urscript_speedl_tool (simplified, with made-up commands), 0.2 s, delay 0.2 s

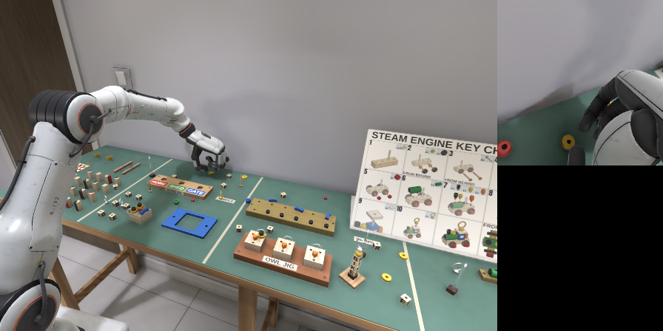R -144 512 947, 0 100 0, 98 0 21, 11, tips 24 44 155, 25 90 157, 9 62 105, -14 57 94, -30 56 85. Camera 530, 1 45 89, 100 -2 0

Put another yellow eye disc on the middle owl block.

speedl(in_tool([0.009, -0.002, 0.034, 0.00, 0.00, 0.00]), a=5)
rq_move(235)
set_thumb([0.000, 0.000, 0.000])
set_index([0.000, 0.000, 0.000])
set_middle([0.000, 0.000, 0.000])
set_ring([0.000, 0.000, 0.000])
set_little([0.000, 0.000, 0.000])
